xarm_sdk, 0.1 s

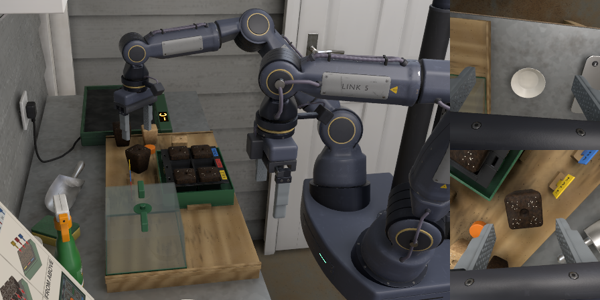R 581 -318 160, 1 0 -100, 76 65 0, 68. L 375 215 289, 0 0 -100, 0 100 0, 110. Camera 640 1012 822, -19 -86 -48, -98 20 4
right.set_servo_cartesian([580.9, -318.3, 159.8, 179.7, 0.4, 130.5])
right.set_gripper_position(526)
left.set_servo_cartesian([375.0, 215.2, 288.8, 180.0, -0.1, 180.0])
left.set_gripper_position(850)

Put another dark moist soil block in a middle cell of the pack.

right.set_servo_cartesian([581.2, -318.5, 133.9, 180.2, 0.1, 131.5])
left.set_servo_cartesian([375.2, 215.1, 288.7, 180.0, -0.1, 180.0])
